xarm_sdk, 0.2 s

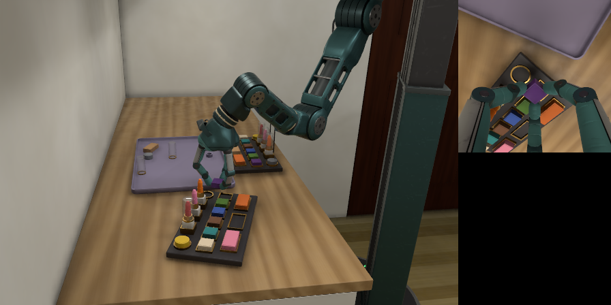R 367 397 62, 1 0 -100, -95 -31 0, 28, tips 0 -22 152, 20 11 152, -20 11 152. Base. Camera 90 1280 510, 25 -89 -37, -96 -28 2
arm.set_servo_cartesian([367.3, 396.8, 61.8, -179.8, -0.3, -71.9])
arm.set_gripper_position(164)
arm.move_thumb(0.0, -22.1, 152.1)
arm.move_index(19.9, 11.5, 152.0)
arm.move_middle(-19.5, 11.3, 152.4)
base.move(0.0, 0.0, 0.0)

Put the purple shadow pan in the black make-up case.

arm.set_servo_cartesian([347.5, 400.4, 56.7, -180.3, 0.1, -68.9])
arm.set_gripper_position(78)
arm.move_thumb(0.0, -11.5, 147.9)
arm.move_index(6.8, 4.0, 145.8)
arm.move_middle(-5.2, 3.7, 146.0)
base.move(0.1, 0.0, 0.0)
